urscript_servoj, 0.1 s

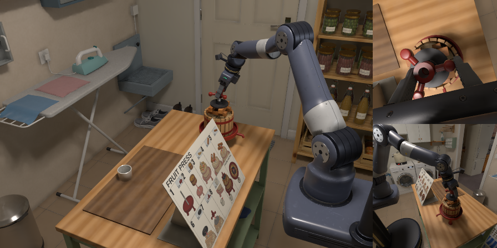R joints 43 48 60 16 56 -47, 553 -382 265, 36 -1 -93, -5 -100 0, 64. Torso joints 585. Base. Camera 127 928 942, 36 -77 -52, -91 -40 -3
servoj([0.7437, 0.8336, 1.0554, 0.2869, 0.9829, -0.8215])
rq_move(107)
set_torso([0.585])
set_base([0.000, 0.000, 0.0000])

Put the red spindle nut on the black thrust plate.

servoj([0.7433, 0.8417, 1.0619, 0.2906, 0.9686, -0.8257])
rq_move(130)
set_base([0.000, 0.000, 0.0001])
